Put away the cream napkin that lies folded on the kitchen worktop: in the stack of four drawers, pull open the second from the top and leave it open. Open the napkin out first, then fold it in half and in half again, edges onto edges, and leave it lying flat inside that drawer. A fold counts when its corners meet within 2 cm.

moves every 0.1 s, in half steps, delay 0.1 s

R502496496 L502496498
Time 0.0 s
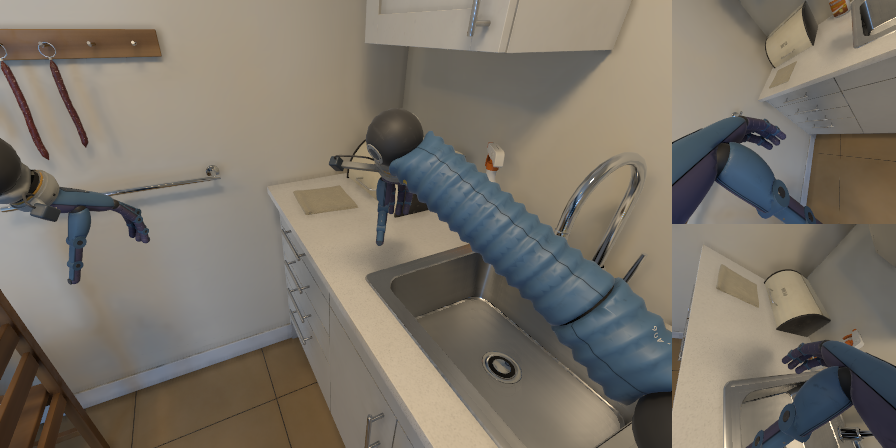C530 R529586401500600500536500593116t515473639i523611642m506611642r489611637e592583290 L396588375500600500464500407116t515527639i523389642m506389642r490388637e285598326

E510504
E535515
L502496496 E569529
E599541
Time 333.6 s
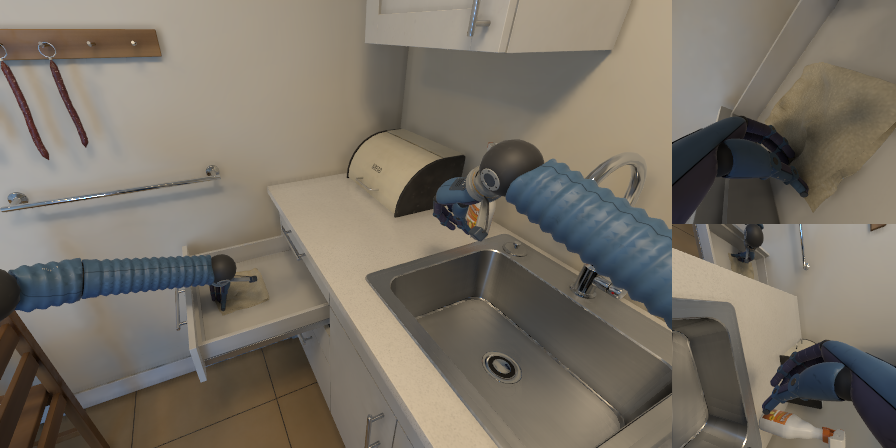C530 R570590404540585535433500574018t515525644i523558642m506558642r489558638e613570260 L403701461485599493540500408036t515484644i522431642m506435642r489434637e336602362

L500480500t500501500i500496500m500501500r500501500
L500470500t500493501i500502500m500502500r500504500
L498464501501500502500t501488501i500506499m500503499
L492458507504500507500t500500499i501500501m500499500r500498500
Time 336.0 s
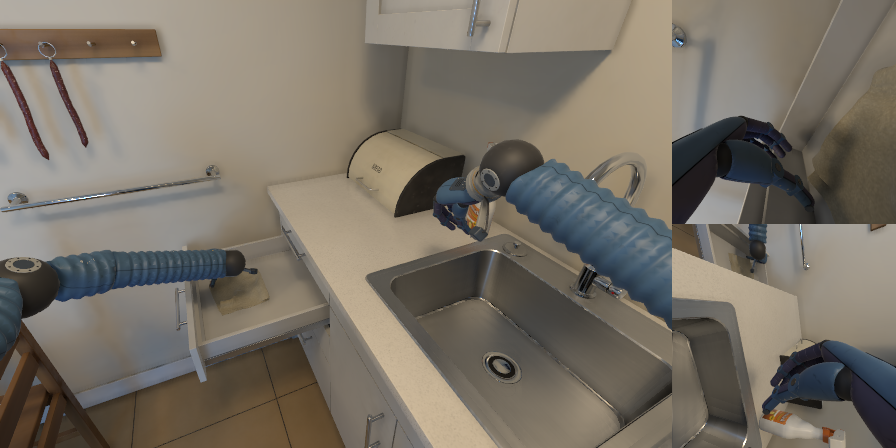C530 R570590404540585535433500574018t515525644i523558642m506558642r489558638e613570260 L387691486449585516538538416064t515498643i523419642m506419642r489418637e352601368

L499516503
L500516500
L499512498
L499508498
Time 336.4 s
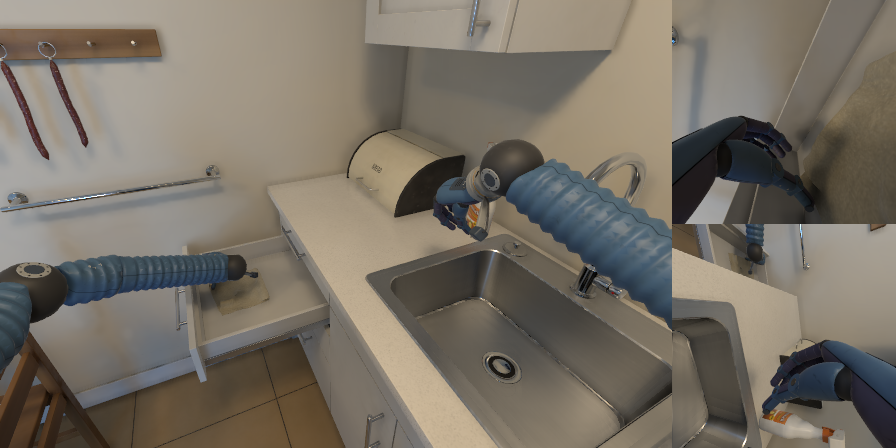C530 R570590404540585535433500574018t515525644i523558642m506558642r489558638e613570260 L387696487449584516537539416064t515498643i523419642m506419642r489418637e354604368

L499506498
L501506497
hold
hold
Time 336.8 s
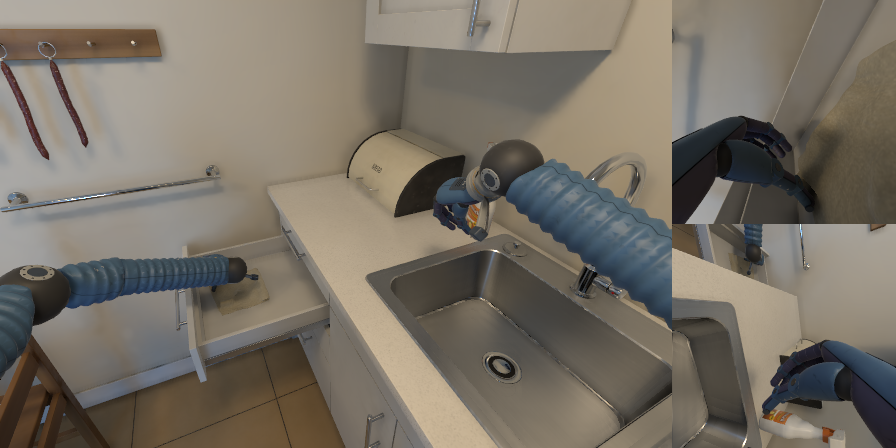C530 R570590404540585535433500574018t515525644i523558642m506558642r489558638e613570260 L387698487449584516537539416064t515498643i523419642m506419642r489418637e355606368

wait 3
L499496498
L499498496
L497500497
hold
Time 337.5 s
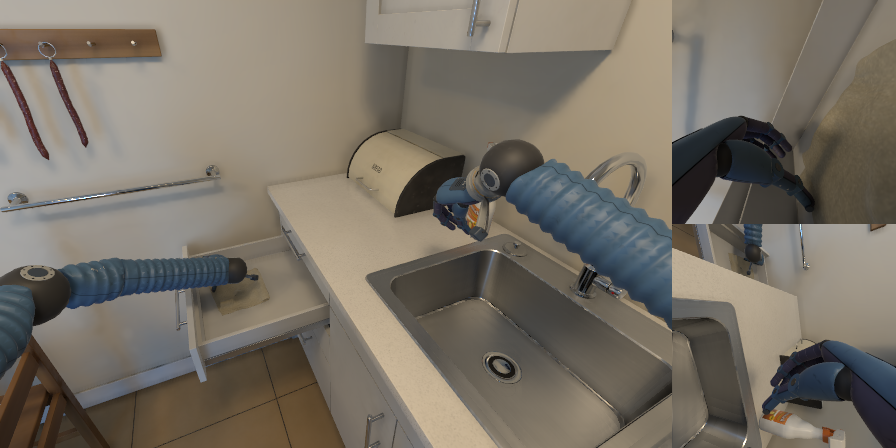C530 R570590404540585535433500574018t515525644i523558642m506558642r489558638e613570260 L387698487449584516537539416064t515498643i523419642m506419642r489418637e355606368

L499500498
L499502498
hold
hold
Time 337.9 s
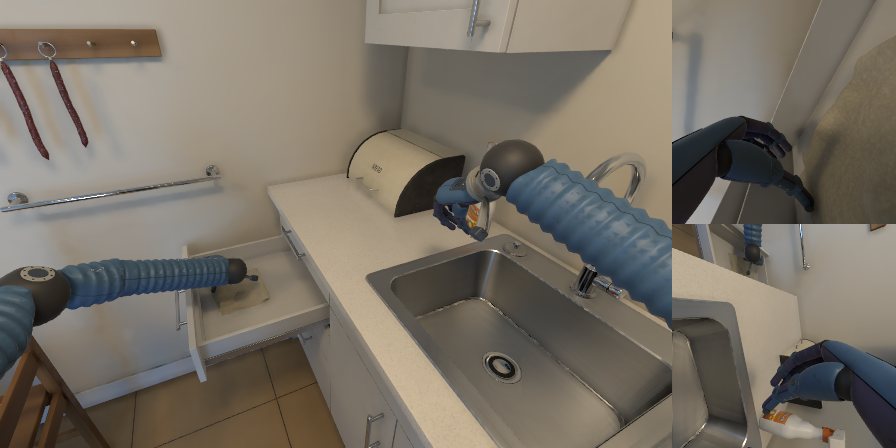C530 R570590404540585535433500574018t515525644i523558642m506558642r489558638e613570260 L387699487449584516537539416064t514498643i523419642m506419642r489418637e355607368

Lt501501500
Lt502501500
hold
L498500501
L497500503
L496500506t502501500
L494500508
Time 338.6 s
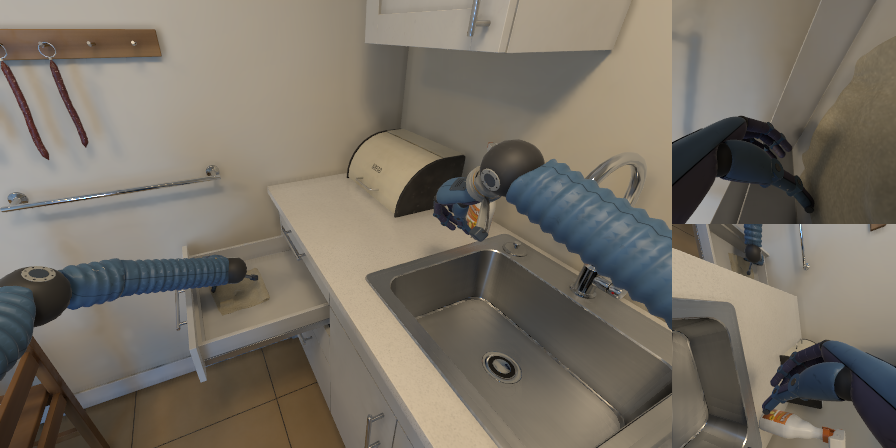C530 R570590404540585535433500574018t515525644i523558642m506558642r489558638e613570260 L387699487449584516538538416065t514499643i523419642m506419642r489418637e355607368

L496498508t503500500
L496498506
L496500506t503499500
L496498508
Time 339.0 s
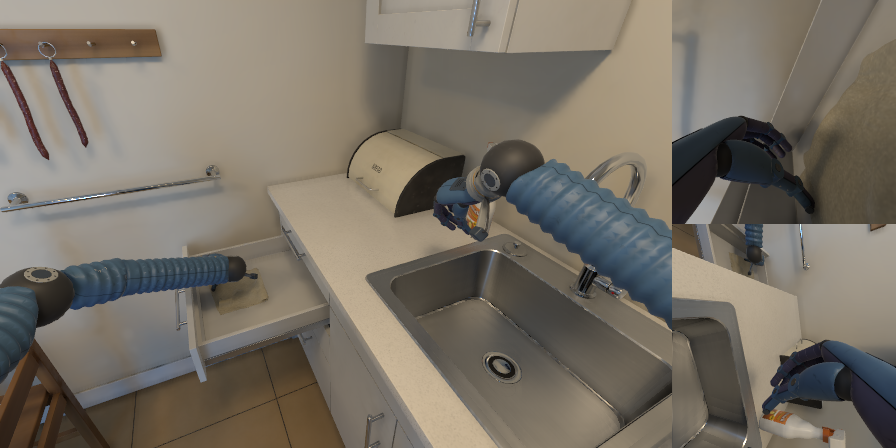C530 R570590404540585535433500574018t515525644i523558642m506558642r489558638e613570260 L386698489449584516537538416065t514499643i523419642m506419642r489418637e356607368

L496498508
L494498508
L494498506
L496498506
